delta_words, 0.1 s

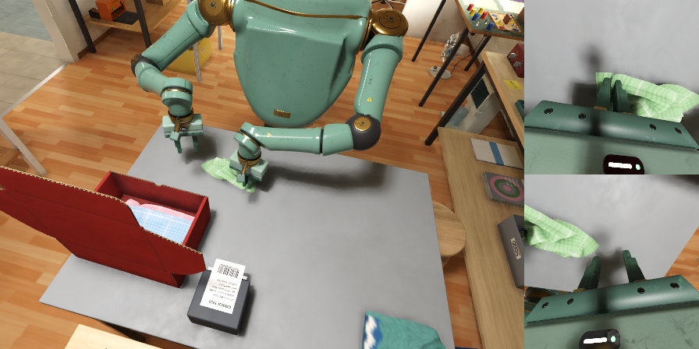R -197 690 638, -1 100 -1, -98 -1 -20, 40. L 1 770 563, -1 100 -1, -89 0 45, 7. Base. Camera 784, 5 79 62, 100 -6 0

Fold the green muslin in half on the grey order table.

R right 0 L up 5 away 1 tipaway 0 close 1 B500500500
